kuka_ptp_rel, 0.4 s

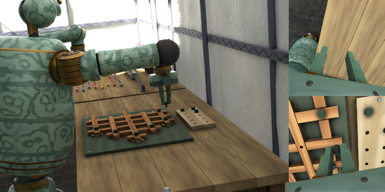R joints 107 43 -100 96 -119 100 -37, 545 -224 76, 2 0 -100, 86 -52 2, 15. L joints 111 55 -90 99 136 -119 -37, 523 303 158, 0 0 -100, 85 -53 0, 37. Torso joints 236. Base. Camera -740 -1434 515, 68 70 -23, 70 -71 -10

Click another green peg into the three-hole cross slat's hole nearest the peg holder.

R: PTP_REL {A1 -2.01, A2 0.22, A3 1.07, A4 14.42, A5 -3.28, A6 -0.04, A7 14.56}
R: GRIP(0.3)
